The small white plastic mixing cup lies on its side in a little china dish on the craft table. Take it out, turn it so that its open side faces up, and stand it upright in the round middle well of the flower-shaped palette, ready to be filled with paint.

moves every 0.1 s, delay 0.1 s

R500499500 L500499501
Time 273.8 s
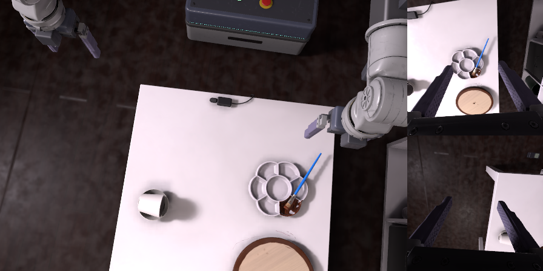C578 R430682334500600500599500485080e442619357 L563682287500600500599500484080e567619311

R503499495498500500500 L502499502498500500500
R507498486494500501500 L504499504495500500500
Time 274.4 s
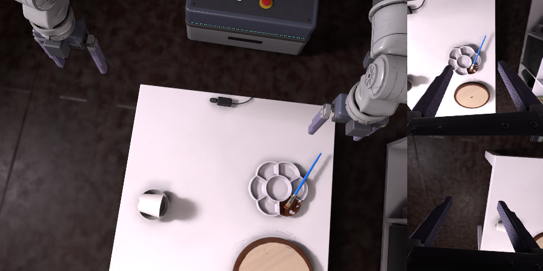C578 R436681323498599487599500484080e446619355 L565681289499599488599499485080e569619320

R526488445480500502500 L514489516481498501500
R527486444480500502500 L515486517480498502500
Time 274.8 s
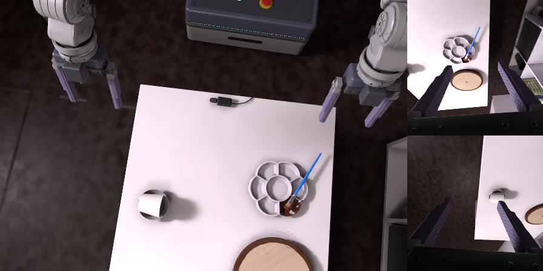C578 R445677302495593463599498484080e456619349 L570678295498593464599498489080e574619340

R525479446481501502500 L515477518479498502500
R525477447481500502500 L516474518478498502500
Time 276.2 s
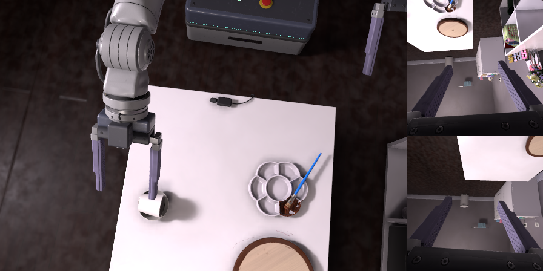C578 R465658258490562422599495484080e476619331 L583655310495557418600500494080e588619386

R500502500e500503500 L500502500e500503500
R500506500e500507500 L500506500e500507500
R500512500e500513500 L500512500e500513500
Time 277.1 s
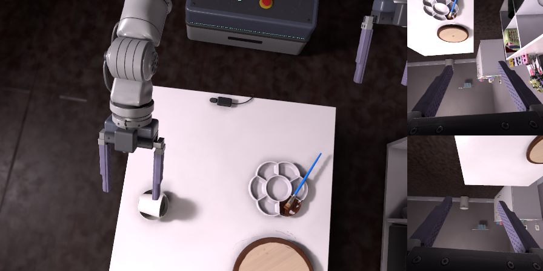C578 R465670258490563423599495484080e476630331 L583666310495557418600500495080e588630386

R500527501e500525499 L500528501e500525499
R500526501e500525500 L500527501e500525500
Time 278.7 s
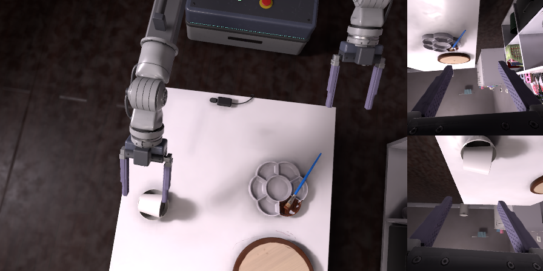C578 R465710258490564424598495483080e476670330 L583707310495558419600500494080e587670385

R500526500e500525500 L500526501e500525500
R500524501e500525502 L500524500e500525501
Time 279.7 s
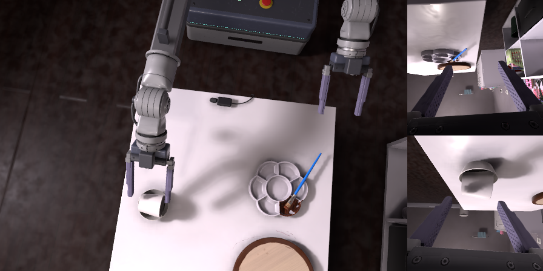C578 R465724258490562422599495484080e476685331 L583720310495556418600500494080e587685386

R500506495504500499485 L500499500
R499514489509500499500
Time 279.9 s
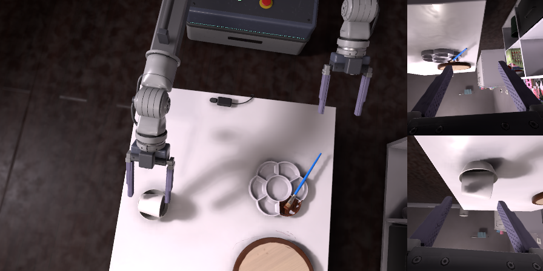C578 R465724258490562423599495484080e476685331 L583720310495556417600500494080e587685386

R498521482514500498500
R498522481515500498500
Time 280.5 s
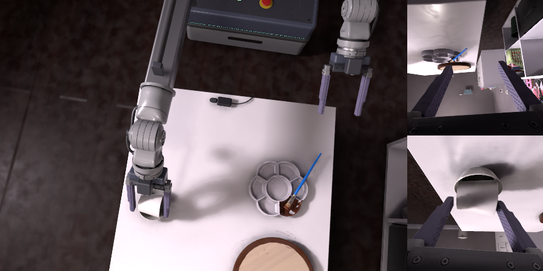C578 R464734250492578438598495482075e474685313 L583720310495556418600500494080e588685386

hold
R500498501
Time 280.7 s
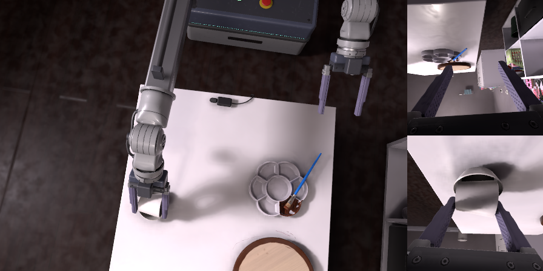C578 R465735249492579440598496482065e474685311 L583720310495556418600500494080e588685386

hold
hold
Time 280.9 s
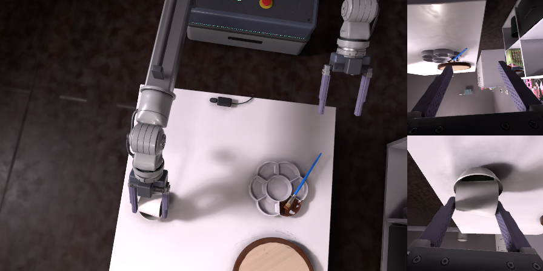C578 R465735249492579440598496482065e474685311 L583720310495556418600500494080e588685386

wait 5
R500498500500500500497
R500498500500500500496
hold
hold
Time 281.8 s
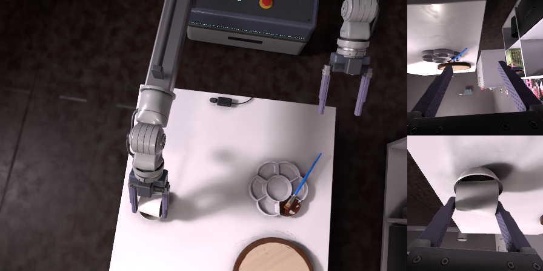C578 R465735249492579439598496482065e474685311 L583720310495556418600500494080e588685386

R500498500500500500497
hold
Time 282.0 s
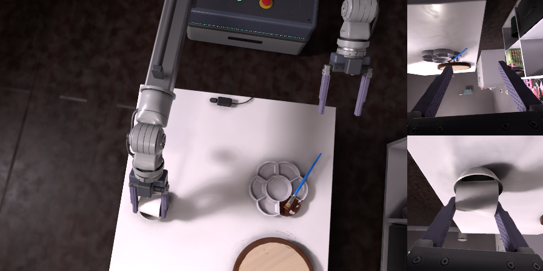C578 R465735249492579439598496482061e474685311 L583720310495556418600500494080e588685386

R500498500500500500497
hold
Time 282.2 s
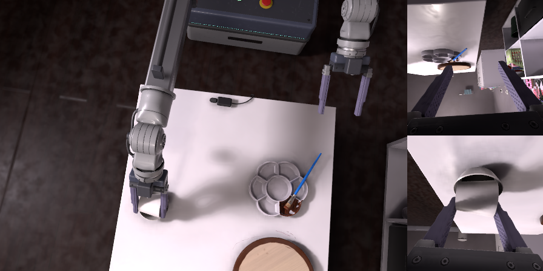C578 R465735249492579439598496482058e474685311 L583720310495556418600500494080e588685386

R500498500500500500497
hold
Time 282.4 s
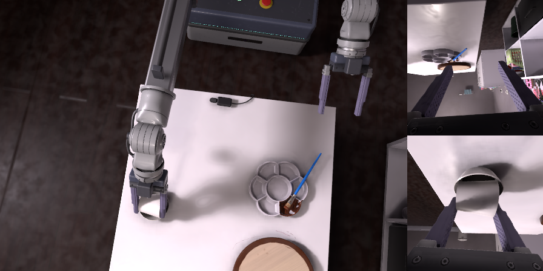C578 R464735249492579439598496482055e474685312 L583720310495556418600500494080e588685386

R500496500498500500500
R499491500495499500500
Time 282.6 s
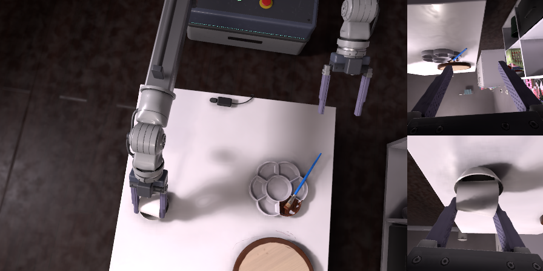C578 R464735249492579439598496482054e474685312 L583720310495556418600500494080e588685386

R500487500492495500500
R502486500491488500500
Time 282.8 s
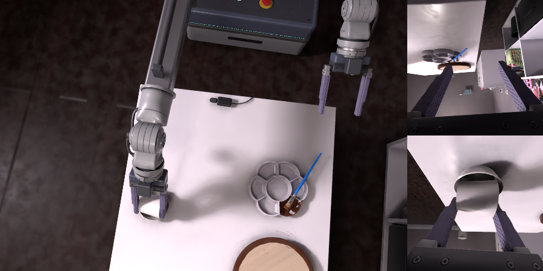C578 R464734249492577437598496483054e474685313 L583720310495556418600500494080e588685386

R504488500493479500500
R505491500495472499500
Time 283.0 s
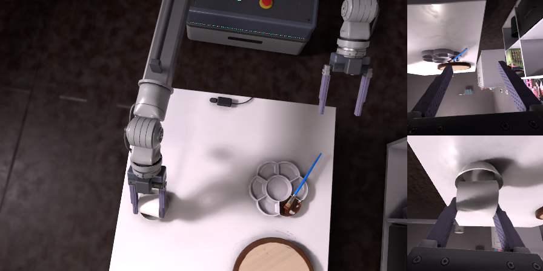C578 R465731249496574433599495489054e472685315 L583720310495556418600500494080e588685386

R506495499498469499500
R506499500500469500500
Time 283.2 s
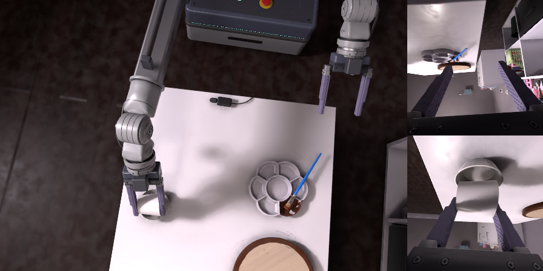C578 R466730249508571430600495507054e466685317 L583720310495556418600500494080e588685386

R506503500503472502500
R505506502505478503500
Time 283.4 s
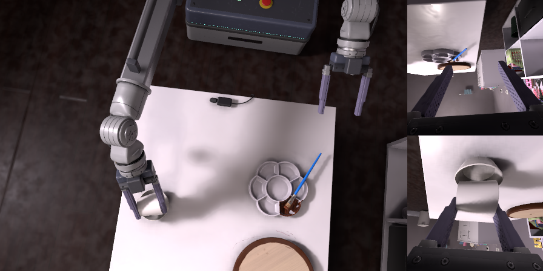C578 R467730248523571433596494527054e460685314 L583720310495556418600500494080e588685386

R504508501506485503500
R502510501507492504500
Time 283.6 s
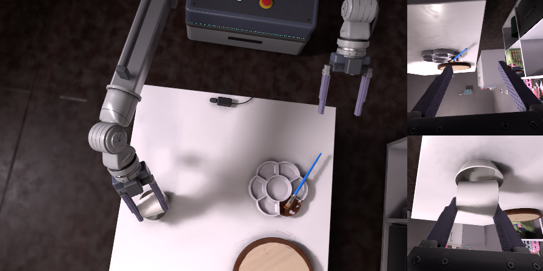C578 R468731249532573440591495542054e455685310 L583720310495556418600500494080e588685386

R500508501506497503500
R500504501504500502500
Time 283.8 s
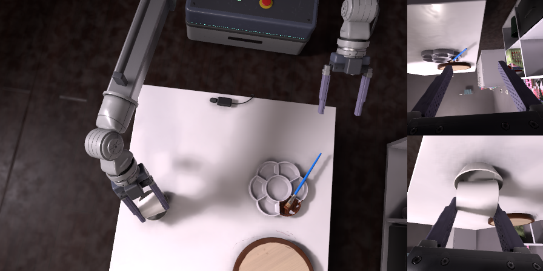C578 R468733249534576445588495547054e454685307 L583720310495556418600500494080e588685386

hold
hold
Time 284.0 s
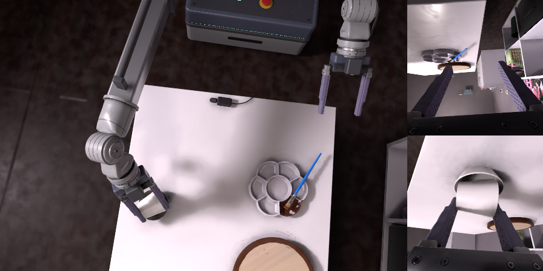C578 R468734249533578447588495547054e455685306 L583720310495556418600500494080e587685386

hold
R501499500500500500526
hold
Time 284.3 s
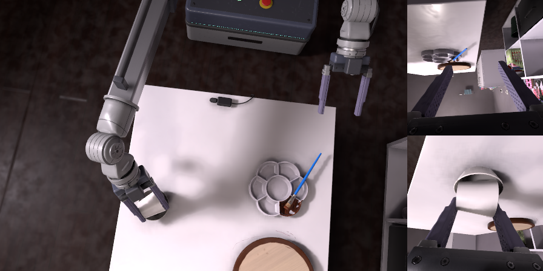C578 R468734249533579447588495547054e455685306 L583720310495556418600500494080e587685386

hold
hold
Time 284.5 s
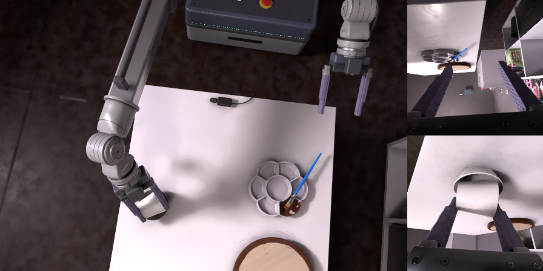C578 R468734249533579447588495547056e455685306 L583720310495556418600500494080e588685386

hold
hold
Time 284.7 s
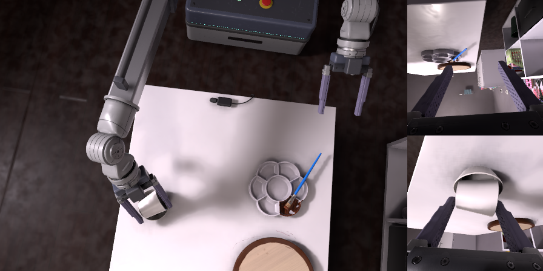C578 R468734249533579447588495547074e455685306 L583720310495556418600500494080e588685386

hold
hold
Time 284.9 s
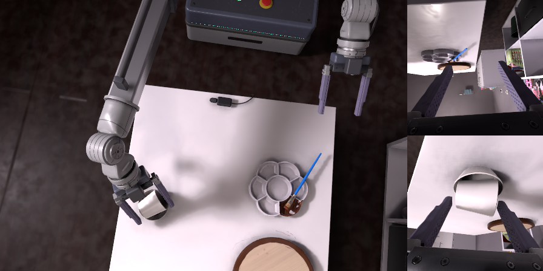C578 R468734249533579447588495547080e455685306 L583720310495556418600500495080e588685386

R499493501497500498500
R498484503491500495500
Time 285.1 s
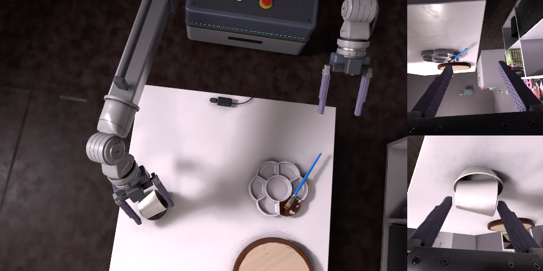C578 R468734249533579447588495547080e455685306 L583720310495556418600500495080e588685386

R498476506486505494500
R500474509485514495500
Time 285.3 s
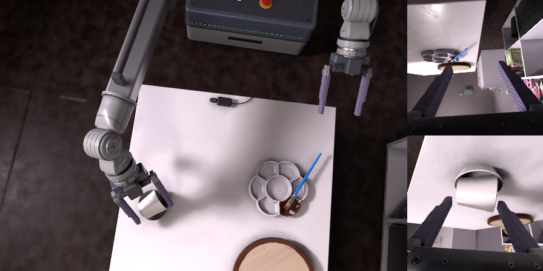C578 R468732249535575444588495547080e454685308 L583720310495556418600500494080e588685386

R503478510487525498500
R505485509491534501500
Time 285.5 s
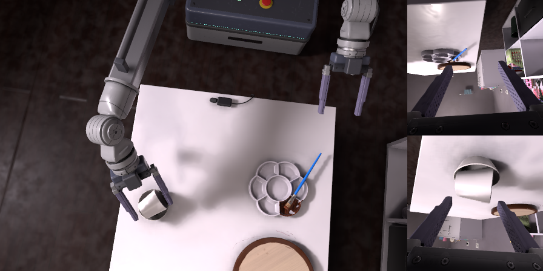C578 R468727251531566432592496538080e455685316 L583720310495556418600500495080e588685386

R506490508495538502500
R506493506497537502500
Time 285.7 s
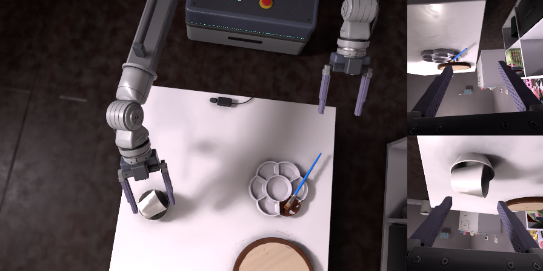C578 R469724253513563423599498516080e464685324 L583720310495556417600500495080e588685386

R506495505498536502500
R506496505499535501500
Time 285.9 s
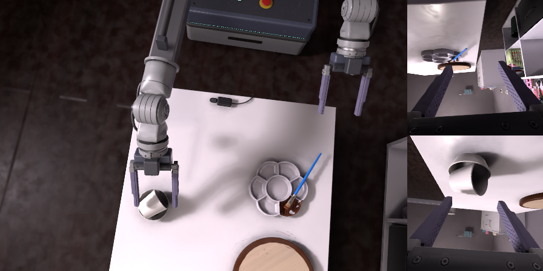C578 R470724254494562422600500492080e476685327 L583720310495556418600500494080e587685386

R505497506499536500500
R503498506500538500500
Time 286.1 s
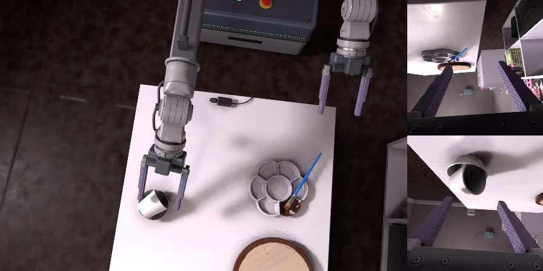C578 R471723255476561425595500470080e487685327 L583720310495556418600500494080e587685386

R504499507500541500500
R504499507500540500500
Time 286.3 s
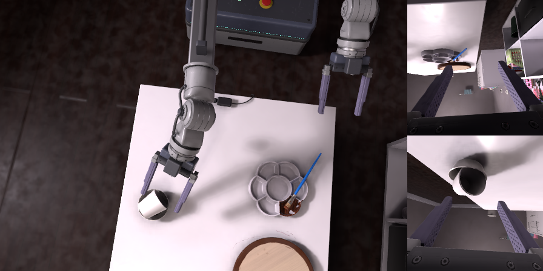C578 R472723256458561433585500447080e497685324 L583720310495556418600500495080e587685386

R504499507500536500500
R503499505500529500500
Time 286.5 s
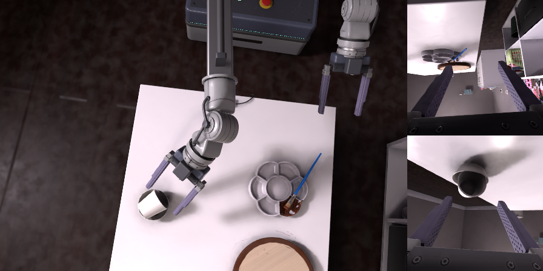C578 R473723257443561446569500427080e507685318 L583720310495556418600500495080e587685386

R502500504500522499500
R501500503500514499500
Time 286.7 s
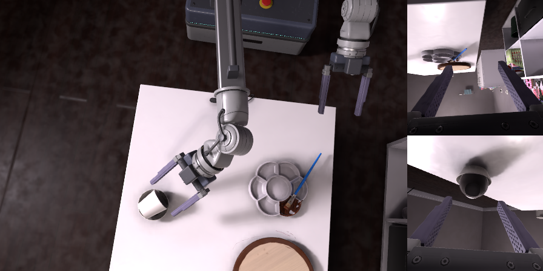C578 R474723258435561455557500418080e513685311 L583720310495556418600500495080e587685386

hold
hold
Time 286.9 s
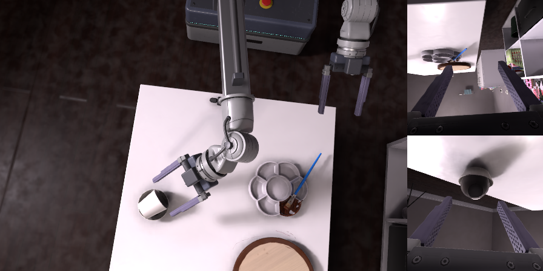C578 R474724259431562463547500412080e516685307 L583720310495556418600500495080e587685386

hold
R495507497503498496485
R489515494505496492500
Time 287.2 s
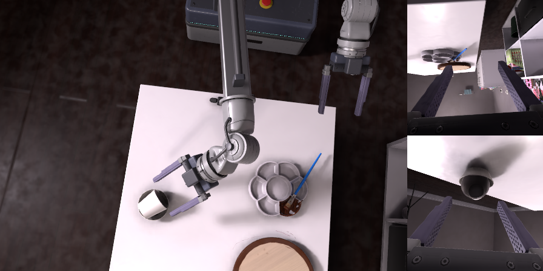C578 R474724259430562463547500412080e516685307 L583720310495556418600500495080e588685386

R484521492507494488500
R484522492508494487500
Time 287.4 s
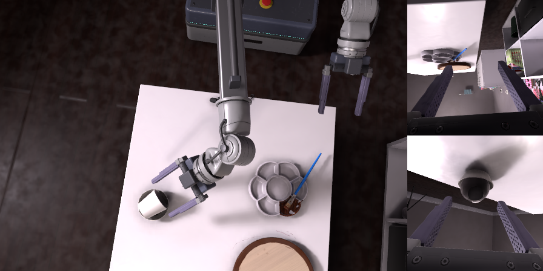C578 R472726258434566464549501413080e513685305 L583720310495556418600500494080e588685386

R486519493507495488500
R489514494505496491500
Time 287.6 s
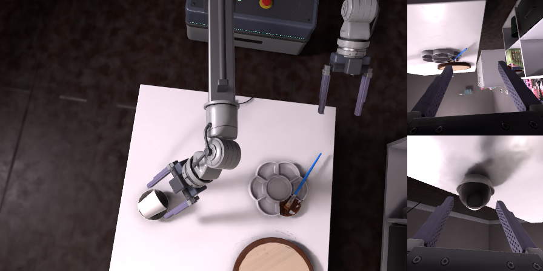C578 R469731256441573465552501415070e506685303 L583720310495556418600500494080e588685386

R493507497503497495500
hold
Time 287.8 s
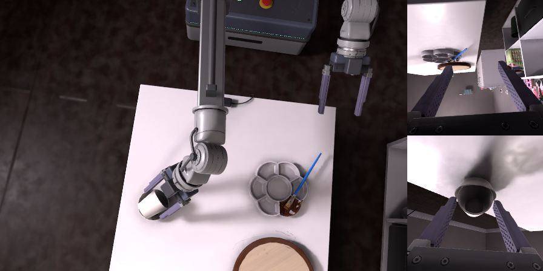C578 R467734255447578466554500416065e501685301 L583720310495556418600500494080e588685386

R500499500500500499500
hold
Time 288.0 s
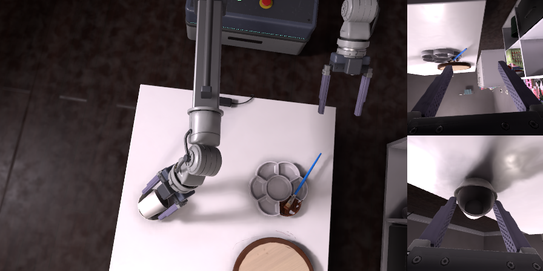C578 R466735254449579466556500417065e499685301 L583720310495556418600500494080e588685386

hold
R500499500500500500497
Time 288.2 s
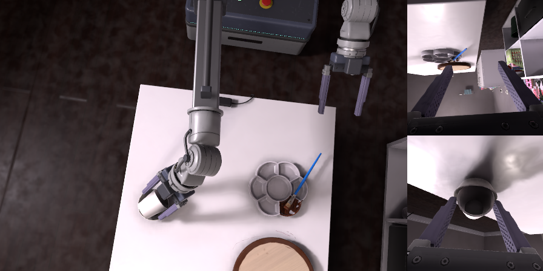C578 R466735254449579466555500417065e499685301 L583720310495556418600500494080e588685386

R500499500500500500496
hold
R500498501
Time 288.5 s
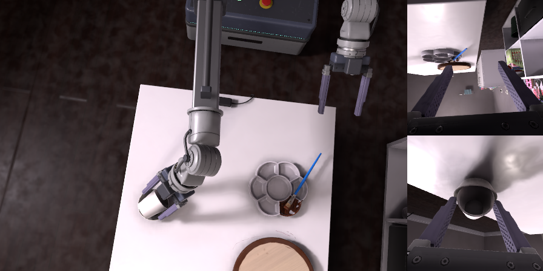C578 R466735254449579466555500417062e499685301 L583720310495556418600500494080e587685386

R500498501500500500497
hold
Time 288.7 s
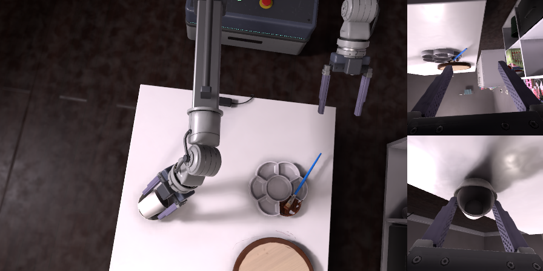C578 R466735254449579466555500417061e499685301 L583720310495556418600500494080e587685386

R500499500500500500497
hold
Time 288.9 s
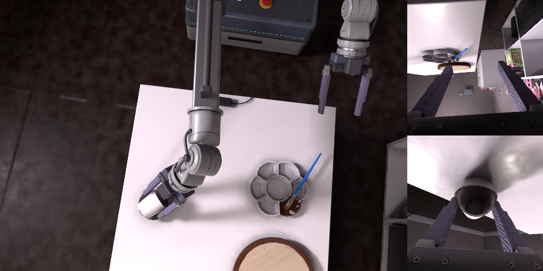C578 R466735255449579466555500417058e499685301 L583720310495556418600500494080e588685386

R500499500500500500497
hold
